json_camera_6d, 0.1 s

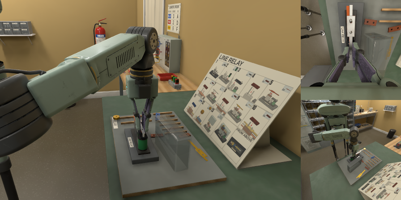R -26 72 659, -2 93 37, 97 -7 22, 7. Base. Camera 1266, 1 -93 -37
{"arm": {"position": [-0.026, 0.072, 0.659], "rotation": [-0.229, -0.361, 0.904, 0.973, -0.070, 0.219], "gripper": 0.007}, "base": [0.000, 0.000, 0.000]}

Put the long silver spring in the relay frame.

{"arm": {"position": [-0.026, 0.072, 0.659], "rotation": [-0.230, -0.361, 0.904, 0.973, -0.070, 0.219], "gripper": 0.022}, "base": [0.000, 0.000, 0.000]}
